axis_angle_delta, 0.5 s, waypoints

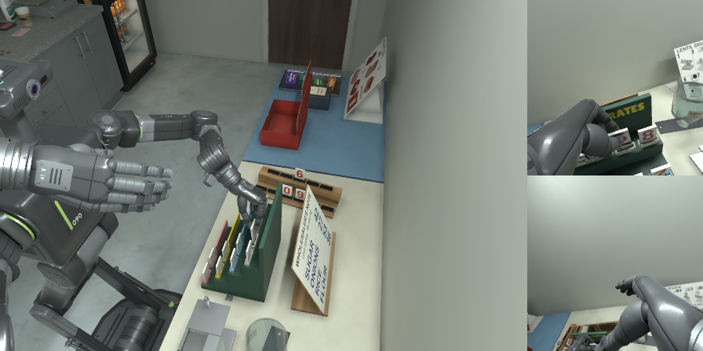R 409 -153 730, 20 78 -60, 97 -23 3, 96, tips 15 -12 123, 21 106 124, 4 106 125, -13 107 122, -28 104 102. L 497 130 265, 15 -38 -91, -99 -12 -11, 0, tips 15 -38 125, 17 -54 126, 6 -45 64, -10 -41 58, -22 -41 52. Base. Camera 710 -496 1106, -20 69 -70, 96 27 -1

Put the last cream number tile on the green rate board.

right position: 0.0 0.0 0.0
left position: 0.0 -0.1 -0.6; rotation: 0.22 0.89 0.41 1.2; thumb: 0.0 -0.8 -0.2; index: 0.1 0.8 -0.2; middle: 0.0 0.0 0.0; ring: 0.0 0.1 0.1; little: 0.1 0.1 0.0
base: 0.0 0.0 0.0
